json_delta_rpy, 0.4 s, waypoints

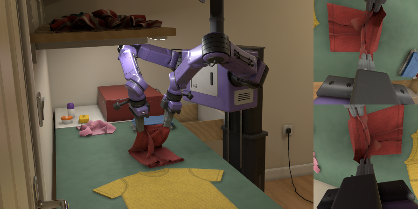R 426 -58 925, -19 -28 -94, 7 95 -30, 4. L 301 -43 926, 11 -32 -94, -17 -94 30, 3. Base. Camera 1203 1387 1398, -50 -84 -22, -85 52 -4

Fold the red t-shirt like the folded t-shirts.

{"right": {"position": {"x": 4.7, "y": 49.3, "z": -47.7}, "rotation": {"roll": -2.9, "pitch": -0.1, "yaw": 0.2}, "grip": 0.00}, "left": {"position": {"x": 4.7, "y": 50.3, "z": -48.6}, "rotation": {"roll": -3.0, "pitch": 0.4, "yaw": -0.1}, "grip": 0.00}}
